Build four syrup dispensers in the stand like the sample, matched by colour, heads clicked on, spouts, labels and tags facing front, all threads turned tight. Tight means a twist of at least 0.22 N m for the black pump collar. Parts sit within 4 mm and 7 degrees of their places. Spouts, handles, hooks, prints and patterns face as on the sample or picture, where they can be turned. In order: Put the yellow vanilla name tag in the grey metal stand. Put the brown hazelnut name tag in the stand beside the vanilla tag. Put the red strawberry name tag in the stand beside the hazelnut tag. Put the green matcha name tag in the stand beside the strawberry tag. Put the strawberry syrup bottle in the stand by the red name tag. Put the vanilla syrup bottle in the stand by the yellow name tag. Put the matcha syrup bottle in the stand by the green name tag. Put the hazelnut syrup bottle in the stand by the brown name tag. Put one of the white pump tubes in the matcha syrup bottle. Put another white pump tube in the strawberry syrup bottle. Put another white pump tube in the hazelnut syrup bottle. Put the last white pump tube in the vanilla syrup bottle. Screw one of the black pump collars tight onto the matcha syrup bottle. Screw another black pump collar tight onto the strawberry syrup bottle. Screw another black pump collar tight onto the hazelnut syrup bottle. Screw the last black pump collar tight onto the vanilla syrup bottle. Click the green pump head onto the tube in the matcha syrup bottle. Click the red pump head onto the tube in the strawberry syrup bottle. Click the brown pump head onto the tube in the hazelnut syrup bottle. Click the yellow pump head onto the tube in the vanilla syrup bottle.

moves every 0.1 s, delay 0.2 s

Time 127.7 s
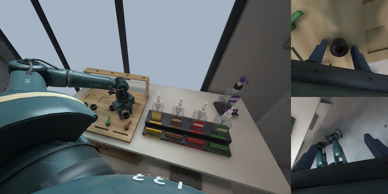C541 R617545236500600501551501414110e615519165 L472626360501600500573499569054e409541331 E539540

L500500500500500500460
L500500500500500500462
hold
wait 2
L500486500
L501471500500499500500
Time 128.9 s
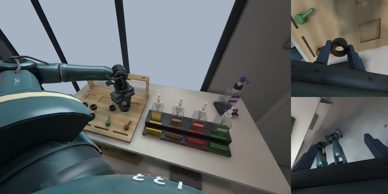C541 R617545236500600501551501414110e616519165 L474604360501600501570499572037e406538328 E539540

L538451491500494500500
L546459489499494501500e539489527
L552467487499494500500e545486527
L558476486500494500500
L560483485500494500500
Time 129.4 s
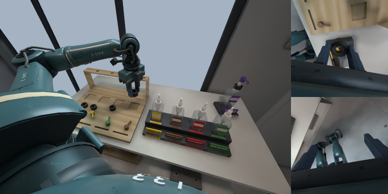C541 R617546236500600501551501414110e616519165 L493577355500600500561500579037e423533340 E539540

L561486484500494500500
L561487485500494499500
L561487485500494499500
L560488484500494499500
L561488484501494499500
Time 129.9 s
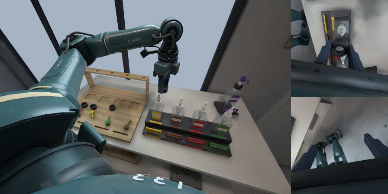C541 R617545236500600501551501414110e615518166 L526567347500600500551500586037e456527349 E539540

L561488485501494499500e559481489
L561488485500495499500e558478483
L561490485500494499500e559482477
L562496485500494499500e560492472
L561502486501494499500
